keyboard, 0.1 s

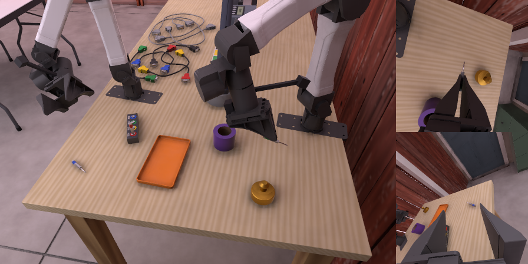R -405 458 609, 32 28 -91, -88 44 -17, 75. L 163 486 492, 29 92 -27, -24 -21 -95, 7. Camera 585, -3 69 73, 100 4 0

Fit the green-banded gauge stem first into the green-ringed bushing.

L> a21 r3 w8 k1 j4 x7
